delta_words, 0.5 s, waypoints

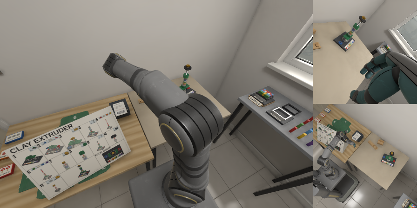R -53 412 446, -1 100 2, 83 0 56, 37, tips 13 16 104, 18 64 105, 3 66 105. Base. Camera 749, 0 74 67, 100 0 0

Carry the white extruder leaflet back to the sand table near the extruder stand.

R left 147 down 13 near 58 tipnear 5 ccw 37 tipleft 2 open 3t500498500i500502500m500500500 B500500500
